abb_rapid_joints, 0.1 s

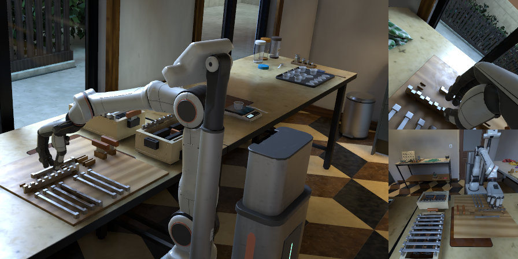R joints 1 -3 112 -10 34 -8, 633 10 79, 7 -1 -100, 100 -2 7, 15, tips 22 49 176, 34 85 178, 9 84 178, -14 57 94, -31 55 85. Torso joints 237. Base. Camera -575 1061 867, 49 -79 -38, -83 -55 8
MoveAbsJ [0.9,-2.8,112.5,-10.0,34.0,-7.8], vmax, fine, tool0;
g_MoveTo 14.5;
Set_thumb [21.7,48.7,176.4];
Set_index [33.8,84.7,177.8];
Set_middle [9.0,84.5,178.1];
Set_ring [-13.9,57.0,93.7];
Set_little [-30.6,55.2,84.8];
Set_torso [236.7];
Set_base [0.0,0.0,0.0];

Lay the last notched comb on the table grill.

MoveAbsJ [0.9,-2.7,112.9,-9.1,33.2,-7.9], vmax, fine, tool0;
g_MoveTo 15.3;
Set_thumb [21.8,48.0,176.4];
Set_middle [9.0,84.4,178.2];
Set_little [-30.4,55.2,84.9];
Set_base [0.0,-0.2,0.0];
